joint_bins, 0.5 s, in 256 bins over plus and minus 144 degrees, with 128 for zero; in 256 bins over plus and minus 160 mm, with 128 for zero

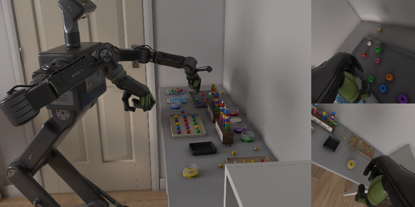R joints 82 80 -58 132 81 -81 43, 390 -285 239, 0 1 -100, 99 16 0, 13, tips 17 27 106, 18 67 107, 7 44 74, -10 40 66, -21 39 60. L joints 62 67 -69 88 44 -94 105, 473 530 45, 0 -1 -100, -8 -100 1, 11, tips 18 -29 107, 18 -65 108, 7 -44 74, -10 -40 66, -22 -39 59. Torso joints 374. Base. Camera 729 -1329 660, -24 91 -34, 97 25 -4

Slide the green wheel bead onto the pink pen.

128 128 128 128 128 128 128 35 128 128 128 128 128 128 128 128 128 128 128 128 128 128 128 125 127 127 125 127 132 129 29 128 128 128 128 128 128 128 128 128 128 128 128 128 128 128 128 128 128 128
